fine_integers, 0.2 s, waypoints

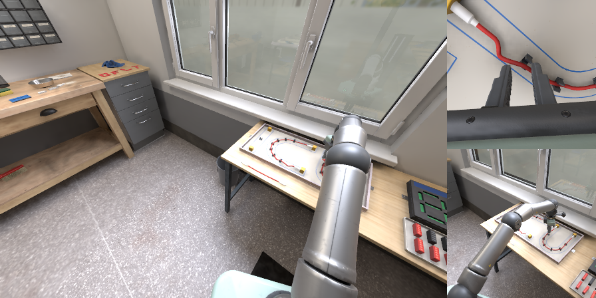R 712 -222 54, 3 1 -100, -93 -36 -3, 24. Base. Camera 14 169 657, 72 17 -67, 23 -97 0
71209,-22183,5389,-25725,17570,-276,2352,0,0,0

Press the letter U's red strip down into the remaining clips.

70839,-22271,5489,-21587,22619,-74,2352,3,-1,1
